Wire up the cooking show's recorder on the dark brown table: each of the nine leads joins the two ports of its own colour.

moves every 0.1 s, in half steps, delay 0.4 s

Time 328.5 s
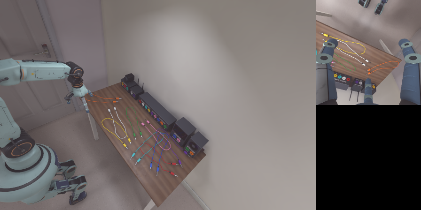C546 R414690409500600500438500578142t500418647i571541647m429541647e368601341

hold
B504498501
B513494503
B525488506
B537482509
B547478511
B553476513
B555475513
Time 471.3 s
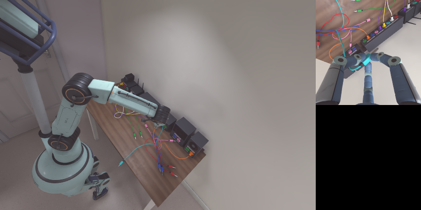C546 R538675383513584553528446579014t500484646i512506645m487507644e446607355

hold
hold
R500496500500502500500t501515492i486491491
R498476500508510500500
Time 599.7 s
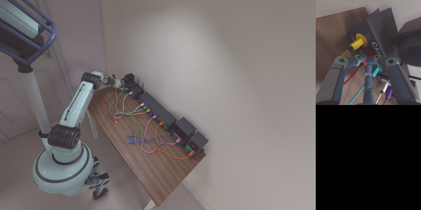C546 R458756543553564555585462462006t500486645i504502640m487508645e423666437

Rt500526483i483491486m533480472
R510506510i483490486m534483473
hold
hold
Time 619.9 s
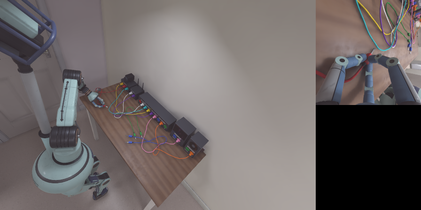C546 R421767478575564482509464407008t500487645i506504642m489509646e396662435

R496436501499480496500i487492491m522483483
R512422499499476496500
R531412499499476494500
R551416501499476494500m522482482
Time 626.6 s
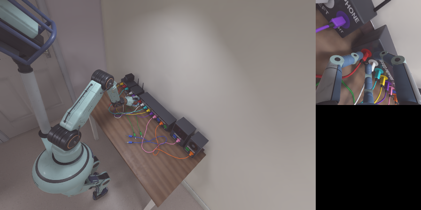C546 R500752490569544558572455448029t500477646i519511646m480511647e448646421

R504470452497538505500
R508474451499538504500
R509478451499538504500
R513480450499540504500
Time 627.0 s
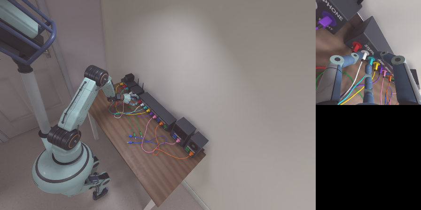C546 R497742483579546540560456433030t500477646i520511646m480512647e441638418

R515484449499538504500
R515488447499538504500
R515492447501538504500
R515496447501538504500
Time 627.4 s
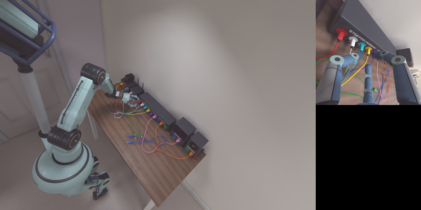C546 R499737471585550517541458419030t500477646i520511646m480512647e438633415

R515500447501538504500
R516504445501538504500
R516508445501538504500
R515512447501538504500
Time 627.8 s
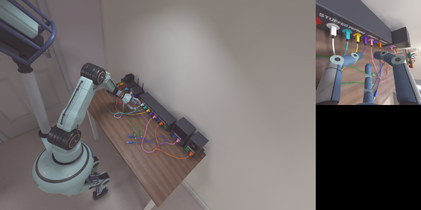C546 R503735459585553493518459411030t500477646i520511646m480512647e438632414

R515518449501536504500
R515522449503536503500
R515524449503538503500
R514526452503536503500
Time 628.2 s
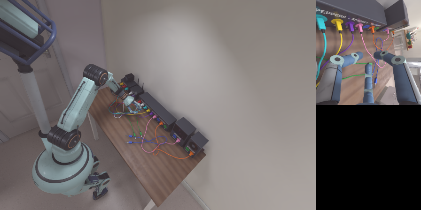C546 R506736447577556470493460408030t500477646i520511646m480512647e442633414

R514528452503536503500
R514530454503538503500
R515534458505538503500
R514540460504538501500
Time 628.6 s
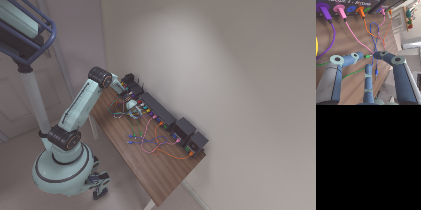C546 R509740437566559454473461412030t500477646i520511646m480512647e447637414

R509544469504534501500
R505552478502530502500
R504550489502526502500
R503540497502520502500
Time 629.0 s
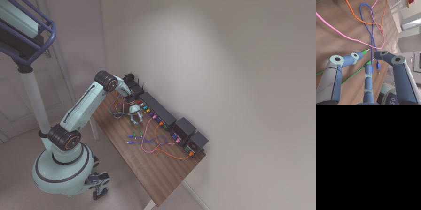C546 R512748425547562437447463424030t500477646i520511646m480512647e454643415

R500524500502512502500
R500510500
hold
R500500500
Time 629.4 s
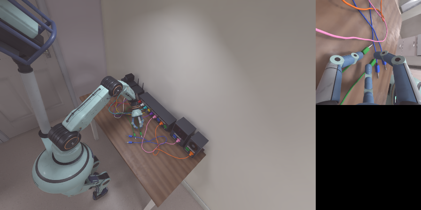C546 R513758421534563430433464435030t500477646i520511646m480512647e461653417

hold
R504500491
R511502477500502500500
R515508468500504500500
R517514465500504500500
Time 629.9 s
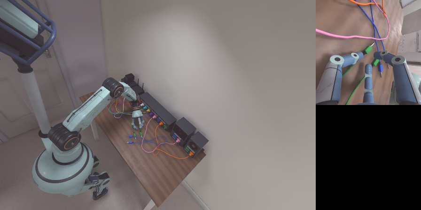C546 R513761421529564429430464438030t500477646i520511646m480512647e463656417

R512522471
R507528484500502500500
R503522495
hold
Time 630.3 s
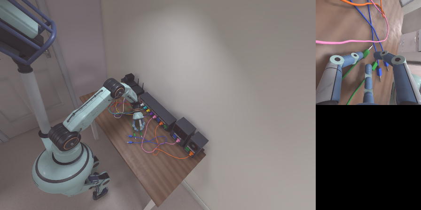C546 R515762416528564429429464439030t500477646i520511646m480512647e465656416

hold
R500504498t500504501i495497500m505496500
R500506500t500510501i490494500m510493500
R500506500t500510501i490494500
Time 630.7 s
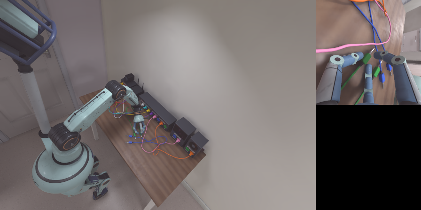C546 R517766413527564428428464440029t500478646i520511646m481512647e468658415

Rt500507497i489494495m510494495
R498504498t500512492i483490488m518488487
Rt500517488i479488483m524483480
Ri483490486m522483482
Rt500517490i485491489
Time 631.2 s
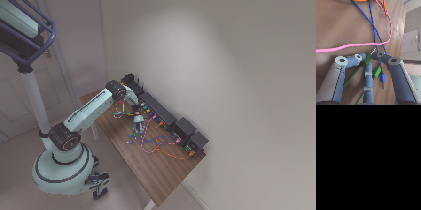C546 R517767413527564428428464440014t500486647i513507647m487509648e468659415

Ri486492491
Ri488493493
hold
hold
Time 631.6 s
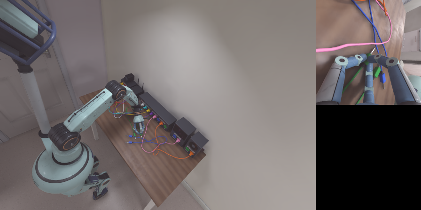C546 R516767413527564428428464440007t500487645i506503642m489509646e468659415

Rm521482482
hold
R499498504502498500500
R496490511500496500500
R494480518500492500500
R494470518500484500500t500515491i493496496m519483484
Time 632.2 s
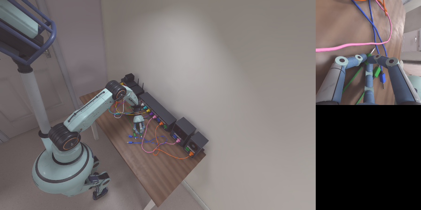C546 R516767413527564428428464441006t500487645i505503641m489509646e468659415

R493464514498476498500t500512493i498499499m514485488
R495462507498468498500
R496462501496464499500m514484488
R497462497496462499500i498499499
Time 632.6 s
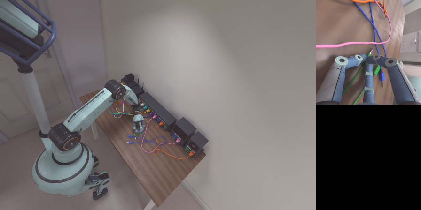C546 R516765415530564429430464438005t500487645i504502641m489508646e466657416

R503462493498462498500
R508464492497464497500
R517468492497464497500
R525474492495462497500
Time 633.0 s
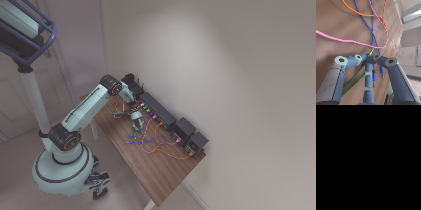C546 R515757417545562436445463425006t500486645i504502641m488508646e460648414

R530480489497462497500i499499500m514484488
R535488490497462497500
R537492490497462497500
R537496490499464496500
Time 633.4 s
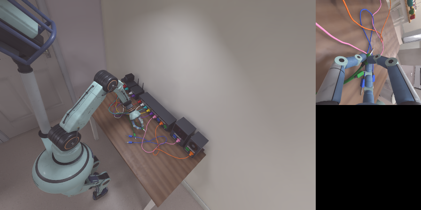C546 R517749416563560450467462413006t500486645i504502641m488508646e456637409

R537498490499462496500t499514492i499500500m514483487
R537500492499462496500t499514492
R539502491499462496500t499515492i498499500m516482486
R537504492499462496500
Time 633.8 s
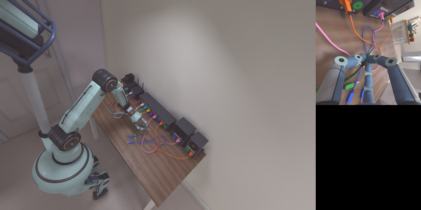C546 R524746414575557466489460409006t500486645i505502642m488507646e457632403

R538504494499462496500t499517490i496497498m518481484
R538506494499462496500t499516491i498499499m516482486
R538508496499462496500t499518490i496498498m518481484
R538508498501462496500t499519488i494496496m520480481
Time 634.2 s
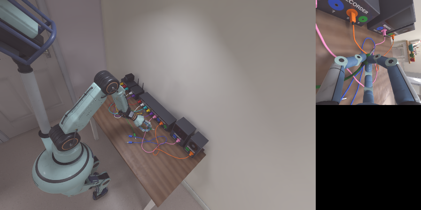C546 R533746413583555491517459410007t500486645i505503642m488507645e461631397

R539510499502460498500t499518490i497498498m518481484
R537514502502460498500t499520488i495496496m520480481
R534518507503462495500t499520488i494496496m521479480
R531522511503462495500t499520488
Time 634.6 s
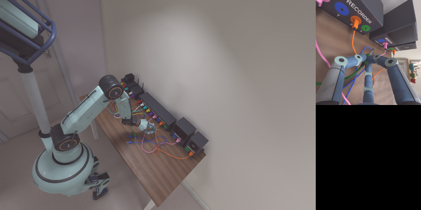C546 R542747412584552514539458419006t500486645i505502642m488507645e468632390

R528522514501464496500t499519488
R526524515502466498500t499519489
R522524516502472498500
R517520513502480498500
